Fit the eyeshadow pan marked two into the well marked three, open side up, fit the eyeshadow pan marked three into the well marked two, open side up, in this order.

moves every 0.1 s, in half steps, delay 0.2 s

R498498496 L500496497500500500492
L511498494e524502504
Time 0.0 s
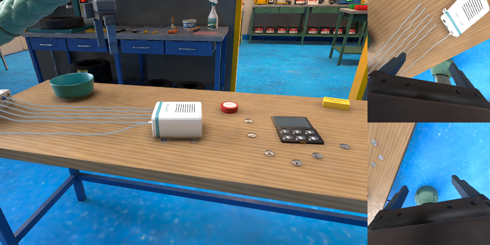C528 R588540313500600500551500414110e553521196 L448541435500600500551500414110e333537450

L531500491500498500484e544502506
L562502484500496500500e570492511
L590506478500496500492e592480513
L605508473501496499500e601468513
R500496497 L611510473501496499492e608462508
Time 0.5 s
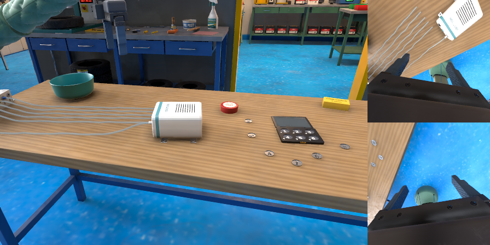C528 R588540313500600500551500414110e553521196 L457542433500600500553500415086e340535451

L611514473501494499500e605456505
L611516473501494499492e608462500
L611516473e610478494
L614518473500496497492e620496487
L612522474499494499500
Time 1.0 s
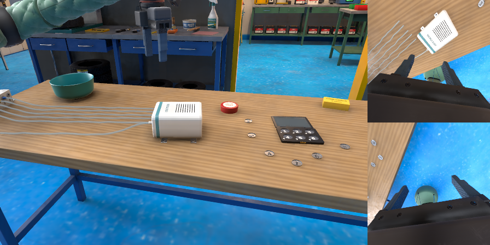C528 R588540313500600500551500414110e553521196 L486546427499600500556501417070e364525453

R499498499 L611524473500494500493
L611524473501496499500
L611526473501496499492
L607526474500496497500
L610528474500496497492
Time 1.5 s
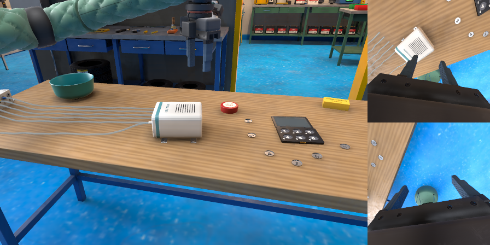C528 R588541313500600500551500414110e553521196 L515553421499600500560501420047e392525449

L607532474501494499500
L607532474501494499500
L608536476
L604536477500496497500
L605540476501496499500
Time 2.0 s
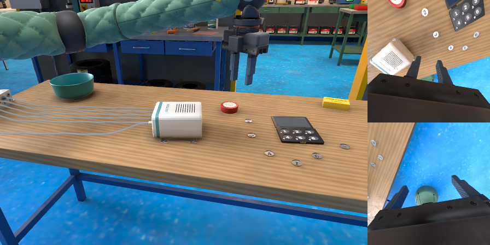C528 R589541313500600500551500414110e553521196 L547562414499600500563501423039e423528436

L605542476501494499500
L597544479
L590548480500496497500
L569544485500496497500
L545538490501496499500
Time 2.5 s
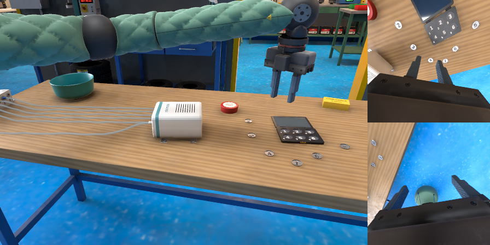C528 R589541313500600500551500414110e553521196 L571573409499600500566501425039e443529422

L520522497
L504508498500498497500
hold
hold
hold
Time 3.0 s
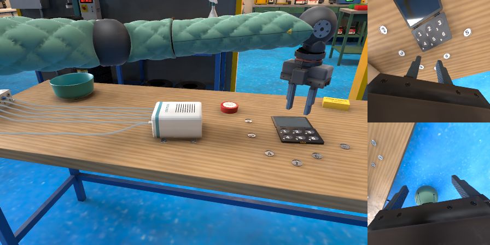C528 R588540312500600500551500414110e553521196 L580580407500600500568500427039e452531413

hold
L497496500
R496496502 L496494502
L493494502
hold
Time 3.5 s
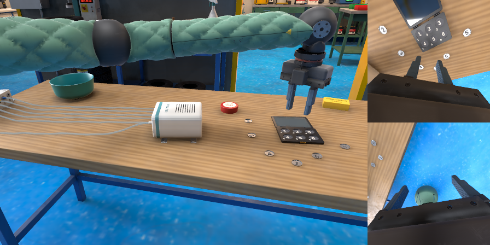C528 R589541312500600500551500414110e553521196 L580580407500600500568500427039e453531413

hold
hold
L490500513503500497500
L480502530504500496500
L465512558507500493500
L454520575508500491500
